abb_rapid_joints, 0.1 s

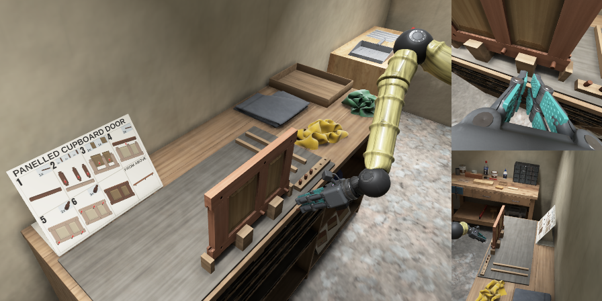R joints 107 28 54 123 -146 -70 131, 737 -26 100, 76 2 -66, -16 -96 -21, 11. Torso joints 680. Base. Camera 680 794 918, 30 -73 -61, -93 -38 0
MoveAbsJ [106.7,28.0,54.0,122.6,-145.9,-69.6,130.5], vmax, fine, tool0;
g_MoveTo 10.6;
Set_torso [679.8];
Set_base [0.0,0.0,0.0];

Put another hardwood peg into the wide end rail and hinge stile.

MoveAbsJ [104.3,19.4,54.0,118.0,-150.8,-78.3,134.5], vmax, fine, tool0;
g_MoveTo 0.0;
